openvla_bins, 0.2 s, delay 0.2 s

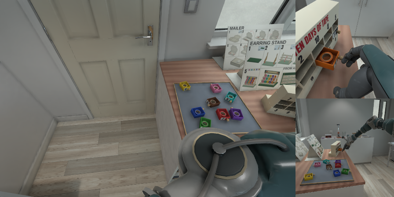R 747 108 613, 14 22 96, 96 20 -19, 55, tips 15 12 124, 24 82 125, 7 82 126, -10 40 66, -21 39 60. Base. Head -50 48. Camera 1422, 0 -67 -74

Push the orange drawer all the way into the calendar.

130 123 134 128 128 128 147 128 128 128 128 128 128 128 128 128 128 128 128 128 128 128 128 128 128 128 128
